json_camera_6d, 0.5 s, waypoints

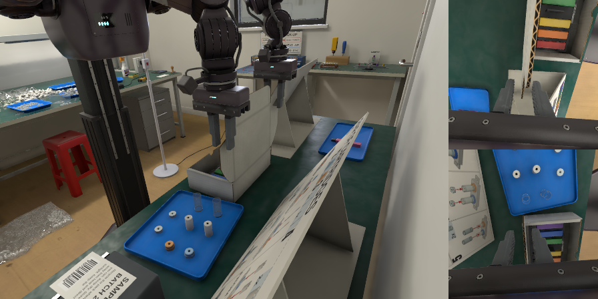R -2 -17 557, 6 89 46, -84 -21 51, 26. L 146 -138 751, 6 89 46, -83 -21 51, 26. Base. Camera 1232, -6 -89 -46
{"right": {"position": [-0.002, -0.017, 0.557], "rotation": [-0.544, 0.415, -0.729, -0.837, -0.209, 0.506], "gripper": 0.026}, "left": {"position": [0.146, -0.138, 0.751], "rotation": [-0.554, 0.411, -0.724, -0.831, -0.213, 0.515], "gripper": 0.026}, "base": [0.000, 0.000, 0.000]}

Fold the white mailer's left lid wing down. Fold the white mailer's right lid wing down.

{"right": {"position": [-0.002, -0.007, 0.562], "rotation": [-0.545, 0.415, -0.729, -0.836, -0.209, 0.506], "gripper": 0.026}, "left": {"position": [0.146, -0.131, 0.755], "rotation": [-0.554, 0.411, -0.724, -0.831, -0.211, 0.515], "gripper": 0.026}, "base": [0.000, 0.000, 0.000]}
